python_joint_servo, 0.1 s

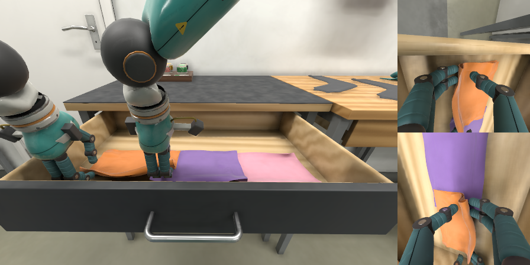R joints 124 17 -114 94 -107 55 111, 471 76 713, 33 1 -95, -94 -2 -33, 20, tips 0 -19 145, 12 18 146, -12 17 146. L joints 56 70 -50 122 46 -74 -113, 469 254 703, 34 0 -94, 94 0 34, 21, tips 0 20 146, 12 -18 147, -12 -18 147. Torso joints 392. Base. Head 0 29. Camera 188 0 944, 88 0 -48, 0 -100 0
right.servo_j([2.169, 0.305, -1.992, 1.639, -1.865, 0.953, 1.939])
right.gripper.move(0.020)
right.move_thumb(0.000, -0.019, 0.145)
right.move_index(0.012, 0.018, 0.146)
right.move_middle(-0.012, 0.017, 0.146)
left.servo_j([0.971, 1.221, -0.873, 2.137, 0.802, -1.298, -1.980])
left.gripper.move(0.021)
left.move_thumb(0.000, 0.020, 0.146)
left.move_index(0.012, -0.018, 0.147)
left.move_middle(-0.012, -0.018, 0.147)
torso.move(0.392)
base.move(0.000, 0.000, 0.000)
head.move(0.000, 0.498)

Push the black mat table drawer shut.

right.servo_j([2.184, 0.314, -1.984, 1.665, -1.859, 0.963, 1.950])
right.gripper.move(0.026)
right.move_thumb(0.000, -0.022, 0.145)
right.move_index(0.012, 0.021, 0.147)
right.move_middle(-0.012, 0.021, 0.146)
left.servo_j([0.974, 1.234, -0.866, 2.161, 0.814, -1.310, -1.971])
left.gripper.move(0.026)
left.move_thumb(0.000, 0.022, 0.146)
left.move_index(0.012, -0.020, 0.147)
left.move_middle(-0.012, -0.022, 0.147)
head.move(-0.002, 0.498)
